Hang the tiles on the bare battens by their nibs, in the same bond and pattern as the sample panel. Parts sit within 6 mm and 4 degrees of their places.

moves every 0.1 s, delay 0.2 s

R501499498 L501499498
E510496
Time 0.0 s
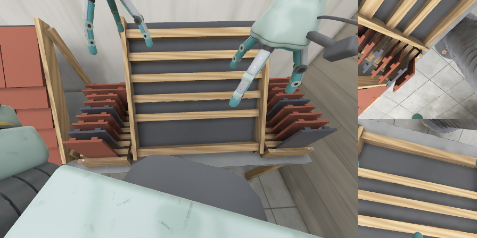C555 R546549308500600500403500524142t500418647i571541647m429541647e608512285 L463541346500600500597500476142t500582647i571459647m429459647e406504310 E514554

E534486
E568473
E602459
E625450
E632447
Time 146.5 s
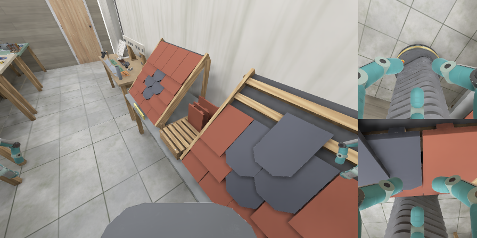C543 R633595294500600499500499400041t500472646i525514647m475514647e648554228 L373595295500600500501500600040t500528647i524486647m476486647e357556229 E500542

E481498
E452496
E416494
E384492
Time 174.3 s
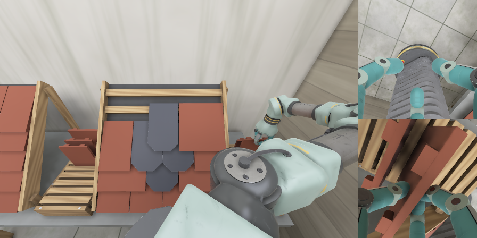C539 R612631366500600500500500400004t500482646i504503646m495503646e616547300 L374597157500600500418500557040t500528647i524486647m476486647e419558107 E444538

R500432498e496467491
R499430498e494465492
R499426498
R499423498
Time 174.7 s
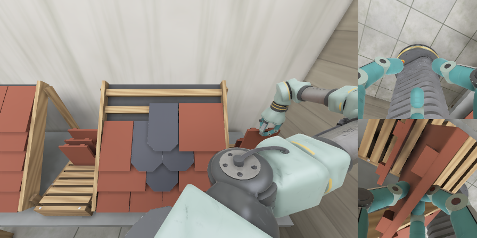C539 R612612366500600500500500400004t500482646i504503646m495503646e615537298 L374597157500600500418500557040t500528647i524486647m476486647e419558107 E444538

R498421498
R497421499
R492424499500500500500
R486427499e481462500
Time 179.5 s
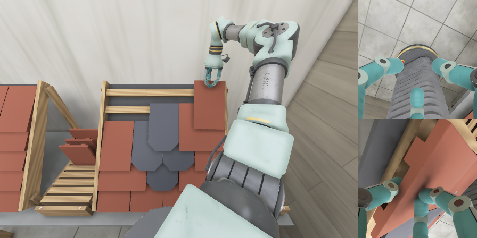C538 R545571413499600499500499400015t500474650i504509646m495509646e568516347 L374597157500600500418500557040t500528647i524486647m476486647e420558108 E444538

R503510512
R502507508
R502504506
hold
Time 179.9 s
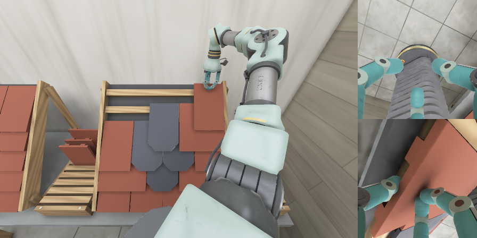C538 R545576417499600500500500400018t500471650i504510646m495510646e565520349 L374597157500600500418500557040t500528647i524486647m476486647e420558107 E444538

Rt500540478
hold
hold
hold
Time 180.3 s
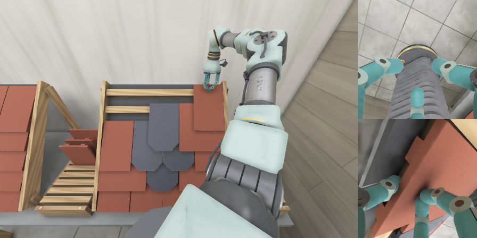C538 R545577417499600500500500400019t500471650i504511646m495510646e566521350 L374597157500600500418500557040t500528647i524486647m476486647e420558107 E444538

R502499504506500500500t500537481i469474469
Rt500531485i478480480m521481481
Rt500515492i500493494m500493495
Rt500503496i518503500m483503500
Rt500501497i520504501m481504502
Rt500500498i520504503m481506503
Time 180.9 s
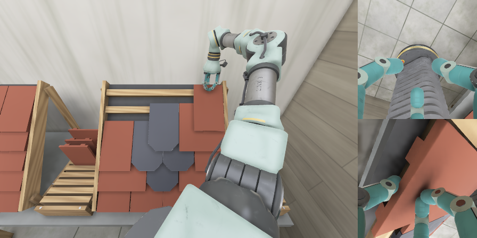C538 R545578417499600500500500400020t500471650i504511645m494511645e566521350 L374597157500600500418500557040t500528647i524486647m476486647e420558107 E444538

Ri512503501m488503501
Ri504501500m497501500
Ri499500500m501499500
R500496498t500500501
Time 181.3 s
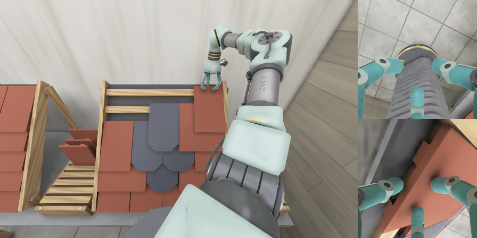C539 R545577418499600505500505400042t500472646i525514647m474515647e568521348 L374597157500600500418500557040t500528647i524486647m476486647e420558107 E444538

R501492496
R503485493m501500500
R505481489
R510479483
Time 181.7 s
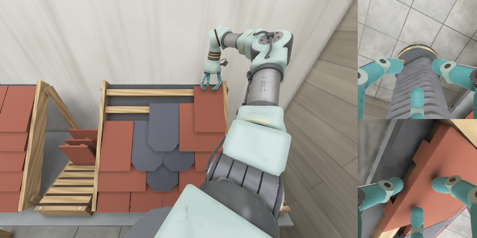C539 R545576418499600505500505400041t500472647i525514647m475514647e568520348 L374597157500600500418500557040t500528647i524486647m476486647e420558107 E444538

R516482476
R525490469499500500500
R533499465
R540510461
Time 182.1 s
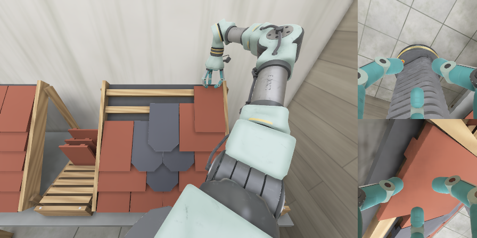C539 R547571414499600505500505400040t500472647i525514647m475514647e572517344 L374597157500600500418500557040t500528647i524486647m476486647e420558107 E444538

R544521458
R546529458499500500500e547513464
R547535460498500500500e542514465
R546539465e536516469
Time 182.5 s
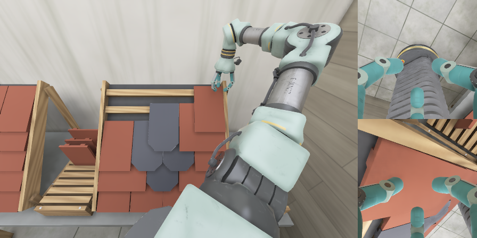C538 R560574402499600505500505400040t500472647i525514647m475514647e588518332 L374597157500600500418500557040t500528647i524486647m476486647e420558107 E444538

R546543470498500499500e531516472
R545547475
R545550479
R545553482499500500500
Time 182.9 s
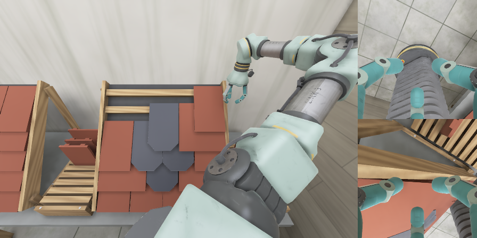C538 R574586391499600504500504400040t500472647i525514647m475514647e599523322 L374597157500600500418500557040t500528647i524486647m476486647e419558107 E444538

R544554484499500500500
R544554484
R544554485499500500500e514525490
R544554485499500500500e513526491
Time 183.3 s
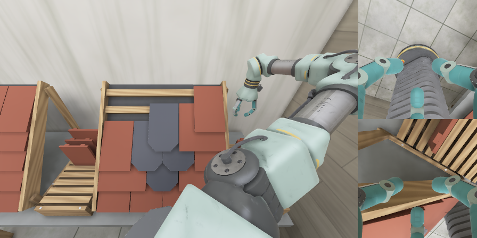C538 R587603386500600502500502400040t500472647i525514647m475514647e605530317 L374597157500600500418500557040t500528647i524486647m476486647e419558107 E444538

R543554485e512529494
R540553486499500499500e510529496
R536550487499500499500
R529543490
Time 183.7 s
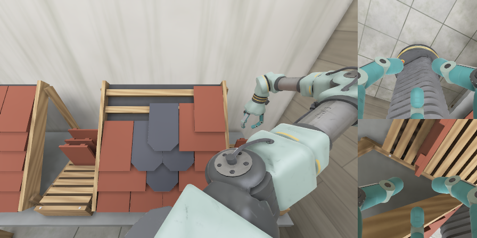C538 R601620381499600501500501400040t500472647i525514647m475514647e609538315 L374597157500600500418500557040t500528647i524486647m476486647e419558107 E444538

R523535492
R515525494
R509517496
hold
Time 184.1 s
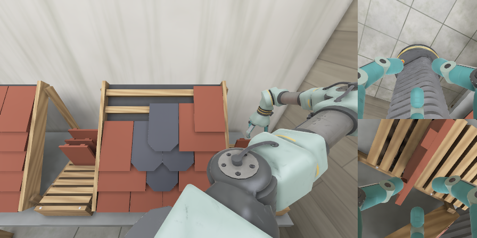C538 R610634378500600500500500400040t500472647i525514647m475514647e610545315 L374597157500600500418500557040t500528647i524486647m476486647e419558107 E444538

R502504499
hold
hold
hold
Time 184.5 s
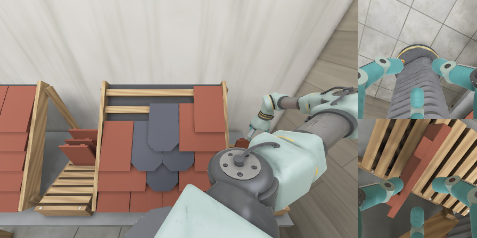C538 R611637378500600500500500400040t500472647i525514647m475514647e610546315 L374597157500600500418500557040t500528647i524486647m476486647e419558107 E444538

hold
hold
hold
R500499501
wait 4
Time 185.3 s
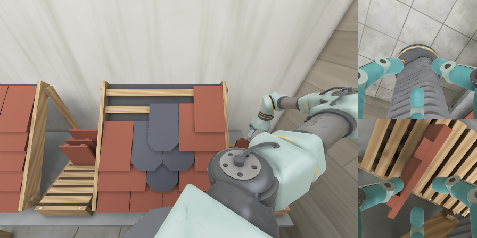C538 R611637378500600500500500400040t500472647i525514647m475514647e610546316 L374597157500600500418500557040t500528647i524486647m476486647e419558107 E444538

R501500500t500505500i496497500m504498500
R502502500
R502505500i496498500m504497500
R501509500t500506498i493496498m507496498
R501513500t500501500i499500500m502499500
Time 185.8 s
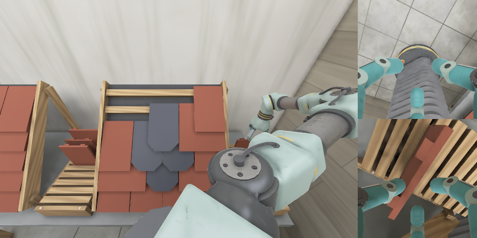C538 R611638378500600500500500400033t500476647i521512647m478513647e610547316 L374597157500600500418500557040t500528647i524486647m476486647e419558107 E444538

R501516500
R501517499i502501501
R500517499t500499500
R500515499
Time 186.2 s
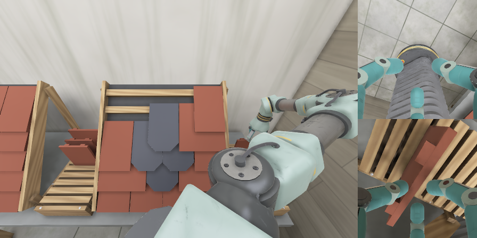C538 R612642379500600500500500400028t500478647i519511646m481511646e610549317 L374597157500600500418500557040t500528647i524486647m476486647e419558107 E444538

R500513499
R501510499
R500507499
hold
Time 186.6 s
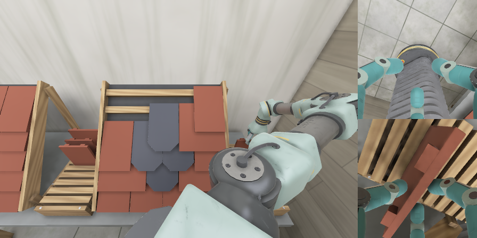C538 R612647378500600500500500400029t500477647i520511647m481511647e609552318 L374597157500600500418500557040t500528647i524486647m476486647e419558107 E444538

hold
hold
R501499500
hold
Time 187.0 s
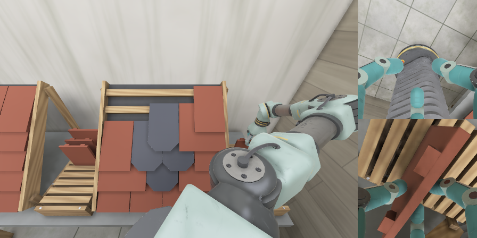C538 R612649379500600500500500400029t500477647i520511647m481511647e609553319 L374597157500600500418500557040t500528647i524486647m476486647e419558107 E444538

hold
Rt500504500i496498500m503498500
Rt500505500i495497500m504498500
Rt500505500i495497500m504498500
Rt500505500i495497500m504497500
Rt500505500i495497500m504497500
Rt500500499i494497500m505497500
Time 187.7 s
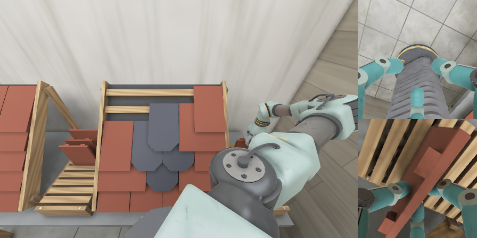C538 R612649379500600500500500400019t500482647i515509647m484509647e609553319 L374597157500600500418500557040t500528647i524486647m476486647e419558107 E444538

Rt500499499i494496499m500500499
Ri493495498
Rt500508497i492495495m508495496
Rt500520491i481488486m521487487
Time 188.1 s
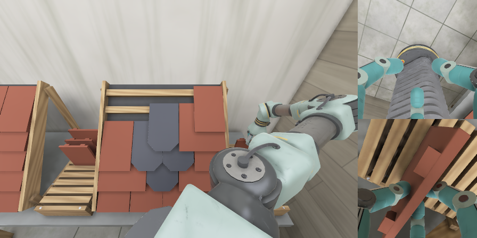C538 R612649379500600500500500400015t500481647i511507648m487508647e609553319 L374597157500600500418500557040t500528647i524486647m476486647e419558107 E444538

Rt500528484i472482476m530482477
Rt500529481i474480474m527481476
Ri475480476m525481478
R500496499t500528482m524481478
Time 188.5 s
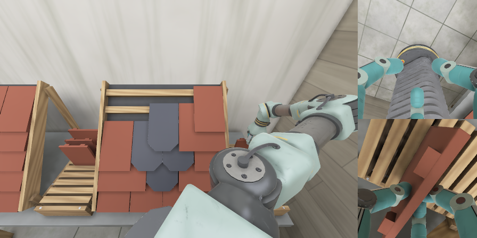C538 R612649379500600500500500400005t500485646i505506645m494506644e609553319 L374597157500600500418500557040t500528647i524486647m476486647e419558107 E444538

R500494499t500527483i476479476
R500489499
R499483499m523480478e502493496
R500475498500500500500e503489492
R500468497i477478477m523479478
R500461497t500528482
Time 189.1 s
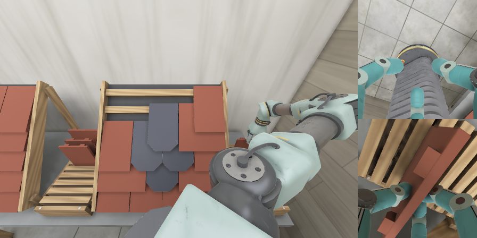C539 R611647378500600500500500400005t500484646i505506645m494506644e609552318 L374597157500600500418500557040t500528647i524486647m476486647e419558107 E444538

R500451498t500527483i472481474m526482476
R500445499
R500440499
R499437499e499470490
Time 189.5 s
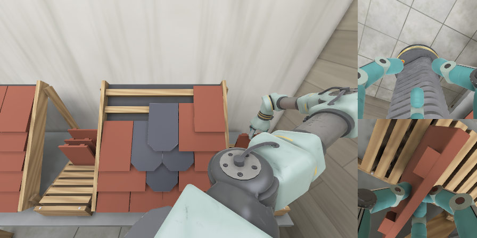C539 R611636378500600500500500400005t500484646i505506645m494506644e610547315 L374597157500600500418500557040t500528647i524486647m476486647e419558107 E444538

R500433498
R499429498
R499426497
R497423497
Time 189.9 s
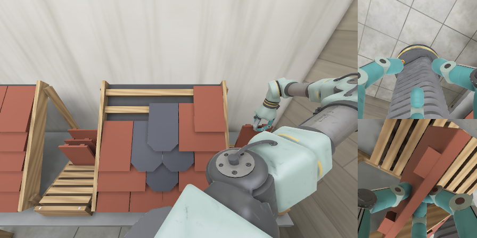C539 R611616378500600500500500400005t500484646i505506645m494506644e609534311 L374597157500600500418500557040t500528647i524486647m476486647e419558107 E444538

R495420496500500500500
R492419496499500500500e486461493
R489419495i473481473e483461495
R486419493e481460495
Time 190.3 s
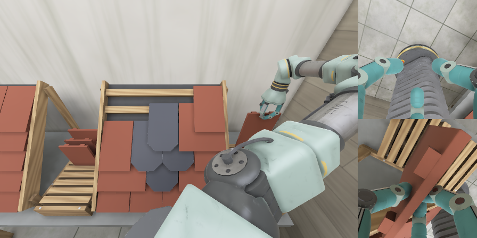C539 R611596378500600500500500400005t500485646i505506645m494506644e607525309 L374597157500600500418500557040t500528647i524486647m476486647e419558107 E444538

R483421492499500500500e476458496
R477424492498500500500e473458497
R470428492e471460499
R462435494498500501500e470463501
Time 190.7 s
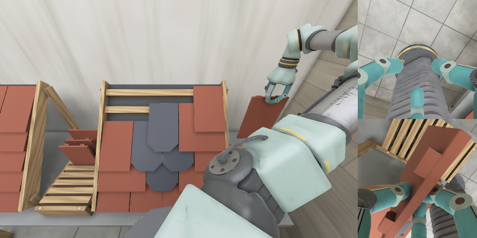C539 R606570376501600498500498400005t500485646i505506645m494506644e599509307 L374597157500600500418500557040t500528647i524486647m476486647e419558107 E444538

R457441495498500500500e469465501
R449449497498500501500
R444455499498500500500e475479507
R437463501498500501500e482490512
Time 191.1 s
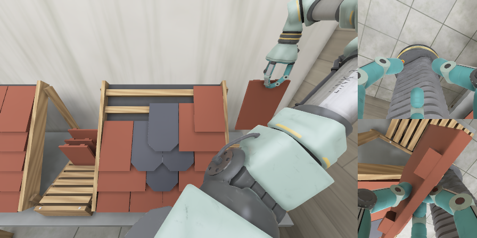C539 R594552375501600496500496400005t500485646i505506645m494506644e590499308 L374597157500600500418500557040t500528647i524486647m476486647e419558107 E444538

R432468503498500500500e487499518
R429473504498500500500e482497522
R427476505498500500500e475493523
R425479505498500501500e467488523
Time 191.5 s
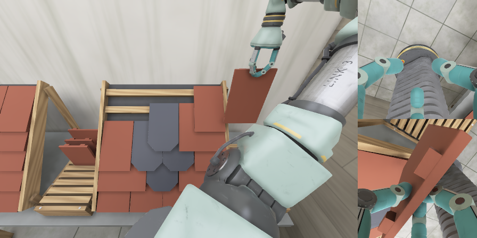C539 R573542377501600494500494400005t500485646i505506645m494506644e585496312 L374597157500600500418500557040t500528647i524486647m476486647e419558107 E444538

R424482504498500501500e463488524
R424487504498500501500e461489524
R424492504498500501500e460492525
R425498504498500501500e459495527
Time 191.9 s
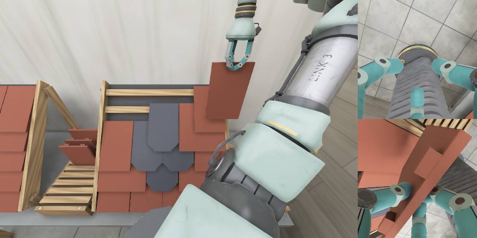C539 R550537379501600491500491400005t500485646i505506645m494506644e575493319 L374597157500600500418500557040t500528647i524486647m476486647e419558107 E444538

R426503504498500501500e458497527
R429508504498500501500e459500527
R433511504498500501500e459502526
R440512503498501501500e462504524
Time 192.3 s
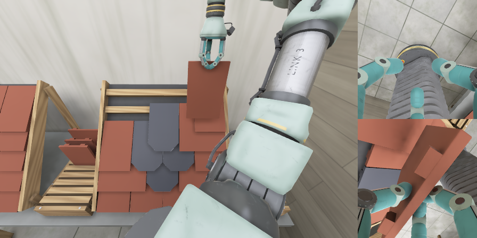C539 R527539380501599489500489401005t500485646i505506645m494506644e563492327 L374597157500600500418500557040t500528647i524486647m476486647e420558107 E444538

R447512503e465504521
R457510502499500501500e470505517
R466507501499500501500e477506515
R477504500e484507513
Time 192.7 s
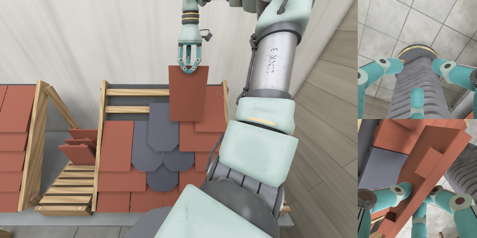C539 R509544382501599487500487401005t500485646i505506645m494506644e553493334 L374597157500600500418500557040t500528647i524486647m476486647e420558106 E444538

R485501499e489507511
Re493505507
hold
hold
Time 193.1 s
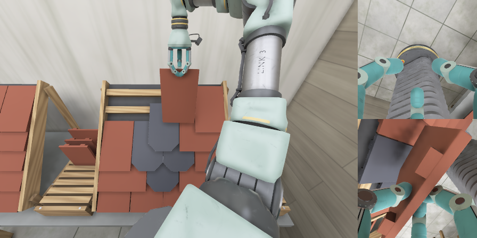C539 R503546382500599486500486401005t500485646i505506645m494506644e550495338 L374597157500600500418500557040t500528647i524486647m476486647e420558106 E444538

hold
hold
hold
hold
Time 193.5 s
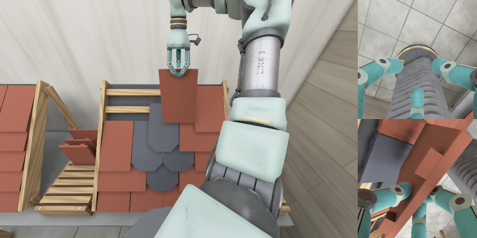C539 R502546382500599486500486401005t500485646i505506645m494506644e550496338 L374597157500600500418500557040t500528647i524486647m476486647e420558106 E444538

R501495497
hold
hold
hold
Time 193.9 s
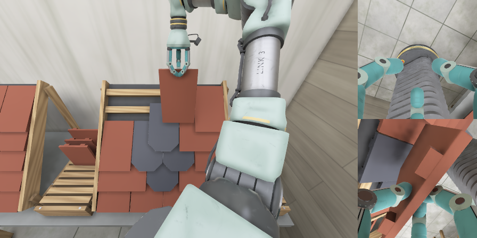C539 R502546382500599486500486401005t500485646i505506645m494506644e550496338 L374597157500600500418500557040t500528647i524486647m476486647e420558106 E444538

hold
R501498498
R501502498
R501508498
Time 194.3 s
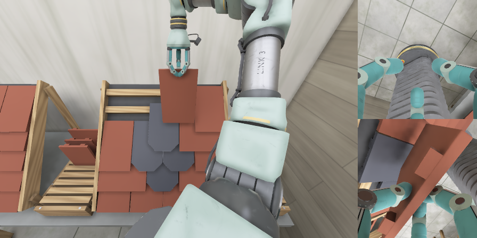C539 R502546382500599486500486401005t500485646i505506645m494506644e550496338 L374597157500600500418500557040t500528647i524486647m476486647e420558107 E444538

R502514499
R502517504
R502518510502500501500
R502516519503500501500
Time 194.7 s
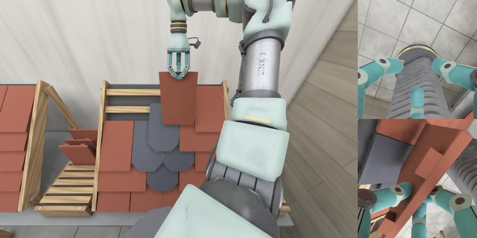C539 R502551382500599486500486401005t500485646i505506645m494506644e552498339 L374597157500600500418500557040t500528647i524486647m476486647e420558107 E444538

R501513526505500500500
R501512532507500500500
R501512535508500500500
R502515537508500500500m526482476
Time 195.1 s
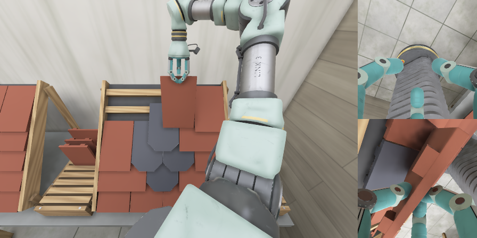C539 R502556390500599490500490401005t500484647i504506645m494506644e550501343 L374597157500600500418500557040t500528647i524486647m476486647e420558107 E444538

R503517537509500500500t500529481i473481474
R504518537509500500500
R504518535509500500500
R504518533508500500500t500532480
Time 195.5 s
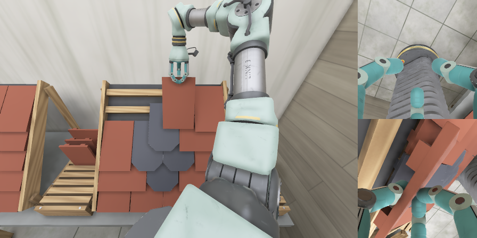C539 R503562401500600497500497400006t500480648i504506644m495505643e546505347 L374597157500600500418500557040t500528647i524486647m476486647e420558107 E444538

R503519531508500500500
R503520529
R503520527
R503519524507500500500
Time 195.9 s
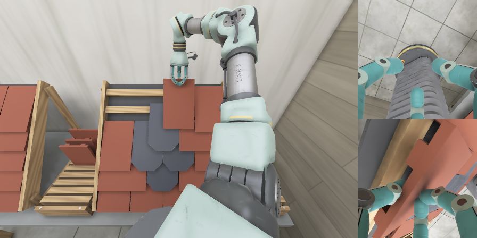C538 R503568411499600499500499400012t500478649i504510644m495509643e542510352 L374597157500600501418500557040t500528647i524486647m476486647e420558107 E444538

R503517520i474477475
R502514516t500537478
R503511512508501499500
R502507508
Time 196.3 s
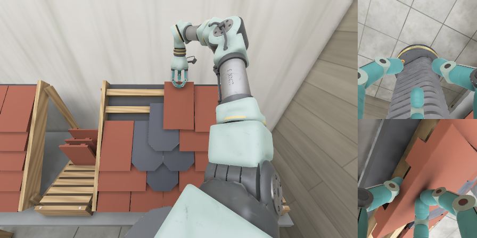C538 R503574416499600499500499400016t500475650i504511644m495510643e538515354 L374597157500600500418500557040t500528647i524486647m476486647e420558107 E444538

R502504506
R502502505
R502501504507500500500
hold
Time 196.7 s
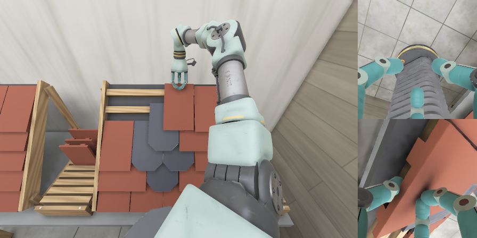C538 R503576417499600500500500400017t500474650i504512644m495511643e538516355 L374597157500600500418500557040t500528647i524486647m476486647e420558107 E444538

hold
R503498504
hold
R502499504506500499500t500536480i473477475m525478478
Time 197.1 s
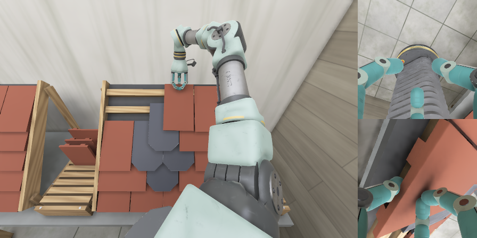C538 R503577417499600500500500400018t500474650i504512644m495511643e538516355 L374597157500600500418500557040t500528647i524486647m476486647e420558107 E444538

Rt500530485i482482484m517483486
R502499504t500513492i501494497m498494498
Rt500500496i517503502m483503503
R502498502505500500500t500498496i519504503m481504504
R501497499t500497498i519504504m481506505
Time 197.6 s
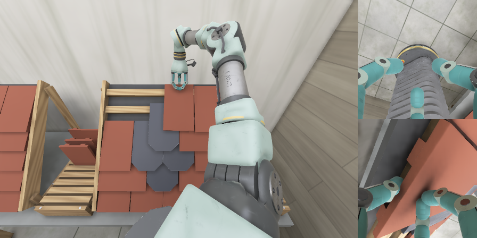C538 R503577417499600501500501400019t500474650i505513643m494511642e538516355 L374597157500600500418500557040t500528647i524486647m476486647e420558107 E444538

Ri509501502m491502502
Rm498500500
Rt500500501i500499500
R501496498m501499500
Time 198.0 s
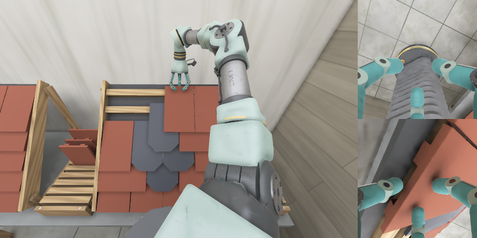C539 R504577418499600505500505400042t500471646i525515647m474515647e540516354 L374597157500600500418500557040t500528647i524486647m476486647e420558107 E444538

R501491497
R502484492
R504478485
R506475474
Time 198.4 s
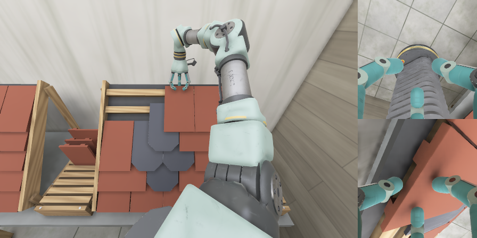C539 R504576418500600505500505400041t500471647i525514647m475514647e541515354 L374597157500600500418500557040t500528647i524486647m476486647e420558107 E444538

R509475463499500500500
R512479452
R515485442498500500500e546486478
R518492434497500500500e553492476
